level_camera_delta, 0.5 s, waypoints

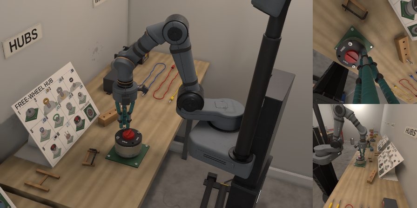R -80 889 1185, 0 100 0, -92 0 39, 17. Base. Camera 1013, 4 55 84, 100 -7 0

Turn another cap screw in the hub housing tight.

R500510500501398500500 B500500500
